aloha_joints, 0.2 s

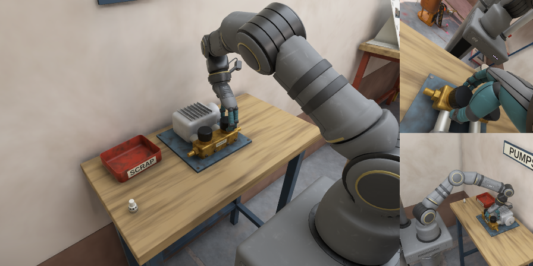R joints -15 51 -40 75 29 95 173, 468 -72 904, 13 -5 -99, -93 34 -14, 50, tips 12 8 104, 18 71 105, 3 70 105. Torso joints 535. Base. Camera 15 385 1325, 64 -50 -59, -62 -78 -1
[-0.261, 0.882, -0.704, 1.301, 0.510, 1.665, 3.012, 0.62, 0.012, 0.008, 0.104, 0.018, 0.071, 0.105, 0.003, 0.070, 0.105, 0.535, 0.000, 0.000, 0.000]

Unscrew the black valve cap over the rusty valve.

[-0.261, 0.883, -0.704, 1.301, 0.507, 1.665, 3.006, 0.55, 0.012, 0.011, 0.105, 0.018, 0.067, 0.105, 0.003, 0.066, 0.105, 0.535, 0.000, 0.000, 0.000]
